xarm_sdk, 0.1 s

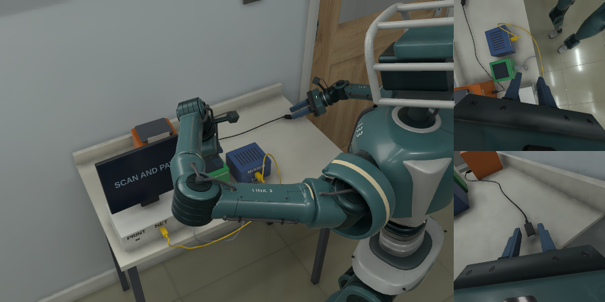R 591 -384 28, 62 62 -48, 70 -71 0, 34. L 451 187 287, -5 -36 -93, -69 69 -23, 32. Base. Camera -211 853 1182, 50 -53 -68, -74 -68 -2
right.set_servo_cartesian([591.3, -383.5, 28.2, -179.8, -61.1, 44.5])
right.set_gripper_position(262)
left.set_servo_cartesian([451.2, 186.9, 286.7, -166.4, -16.3, -138.6])
left.set_gripper_position(246)
base.move(0.0, 0.0, 0.0)

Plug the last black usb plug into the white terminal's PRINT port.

right.set_servo_cartesian([594.9, -379.9, 18.7, -179.9, -61.1, 44.6])
base.move(0.1, 0.1, 0.0)
